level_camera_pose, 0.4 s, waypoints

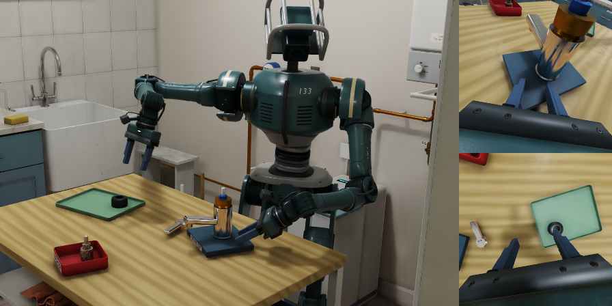R -297 582 1883, -26 94 -20, -80 -10 59, 69. L 48 716 1619, -83 54 15, 18 0 98, 40. Base. Camera 753, 1 28 96, 100 -2 0
R426646721474594480420490559069 L512679655417554515518500598040 B500500500

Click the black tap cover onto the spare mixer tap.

R410665732467591474436499577069 L513684655420558515518500598040
